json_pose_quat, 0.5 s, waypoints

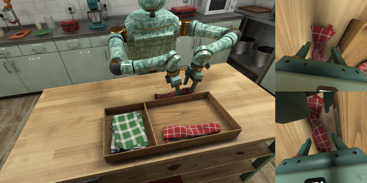R 491 39 54, -1 20 -98, 100 -2 -1, 70. L 485 124 55, -1 -19 -98, 100 -2 0, 70. Base. Camera 1115 -276 606, -77 11 -63, 19 98 -6
{"right": {"position": [0.491, 0.039, 0.054], "rotation": [0.075, -0.711, -0.696, -0.067], "gripper": 0.070}, "left": {"position": [0.485, 0.124, 0.055], "rotation": [0.067, 0.712, 0.695, -0.069], "gripper": 0.070}, "base": [0.000, 0.000, 0.000]}

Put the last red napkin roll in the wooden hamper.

{"right": {"position": [0.490, 0.037, 0.050], "gripper": 0.073}, "left": {"position": [0.482, 0.122, 0.050], "rotation": [0.067, 0.712, 0.695, -0.072]}}
